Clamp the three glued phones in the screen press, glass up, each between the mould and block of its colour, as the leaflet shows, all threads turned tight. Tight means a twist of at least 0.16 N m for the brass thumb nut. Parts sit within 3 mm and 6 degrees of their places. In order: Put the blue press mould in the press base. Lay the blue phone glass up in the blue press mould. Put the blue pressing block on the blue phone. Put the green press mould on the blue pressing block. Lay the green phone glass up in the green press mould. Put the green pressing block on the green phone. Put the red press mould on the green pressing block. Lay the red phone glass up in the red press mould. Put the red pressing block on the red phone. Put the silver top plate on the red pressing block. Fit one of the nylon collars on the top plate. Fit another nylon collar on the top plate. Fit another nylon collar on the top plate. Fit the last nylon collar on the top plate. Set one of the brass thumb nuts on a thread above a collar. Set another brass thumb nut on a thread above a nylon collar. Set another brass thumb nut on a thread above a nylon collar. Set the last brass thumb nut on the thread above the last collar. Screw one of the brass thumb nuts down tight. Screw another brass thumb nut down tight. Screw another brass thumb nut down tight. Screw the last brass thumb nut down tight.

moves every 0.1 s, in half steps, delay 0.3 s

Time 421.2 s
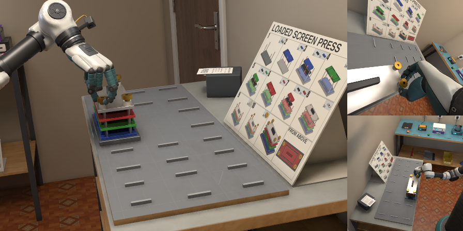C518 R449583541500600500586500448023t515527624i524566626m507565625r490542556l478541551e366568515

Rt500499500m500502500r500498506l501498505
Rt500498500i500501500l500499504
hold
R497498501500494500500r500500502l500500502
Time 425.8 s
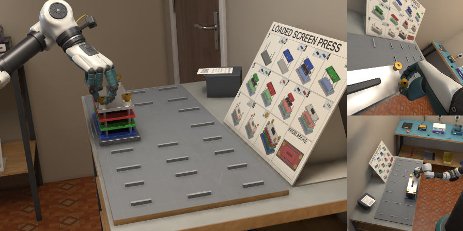C518 R449583542500600501585500447019t514531624i524563625m507565625r490543556l478542551e366568515

Rt500494500i500507500m500507500r500499502l500499501
Rt501495499m500504500r500496504l501497503
Ri500503500m500501500r500499505l500499504
Rt501500500r500499503l500499503
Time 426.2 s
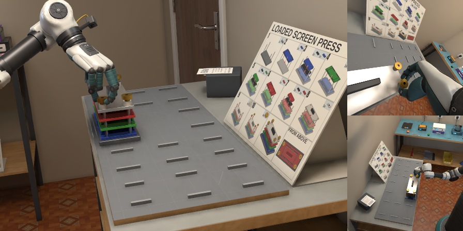C518 R449583542500600500585500447026t514526625i524566625m506568625r490543556l478542551e366568515

Rm500499500r500501504l500501504
hold
R496496499500476500500r500501503
R495496496500432500500r500500502l500500501
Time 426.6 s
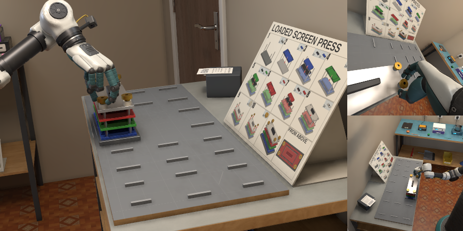C518 R449583542500600500585500447033t515523624i524570626m506571625r490541561l478540555e366568515

R496496494500400500500
R495496496501390498500l500499501
R496496499501390498500r500499501
R495494502500392500500
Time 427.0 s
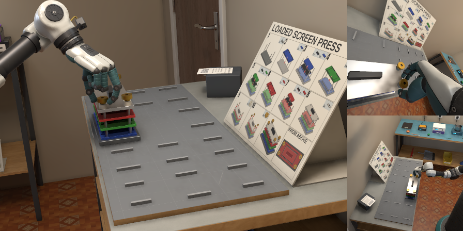C518 R449583541499600500597501476032t515523624i524570626m506571625r490542564l478540558e366569508

R497494503502396501500
R499494504502404501500l501499501
R499496502502412501500
R499496502502414501500
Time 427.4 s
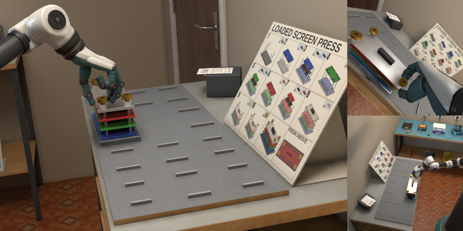C518 R449583541500600499585501552032t515523624i524570626m507571625r490541566l478540559e370559479

R502494501502416501500
R502494501502414501500
R501496503502410501500
R499496502500408500500
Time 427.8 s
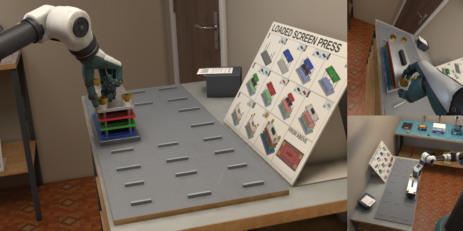C518 R449584541500600499536501593032t515523624i524570626m507571625r490540566l479539560e378546470

R497494503501436498500
hold
R496496499500496500500
hold
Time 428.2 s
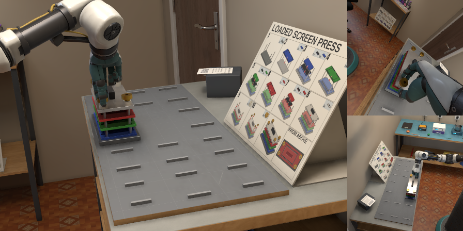C518 R449583541500600500474500597032t515523624i524570626m507571625r490540566l479539560e386545485

hold
Rt500505500i500495500m500495500
Ri500494500
Rt500505500m500495500
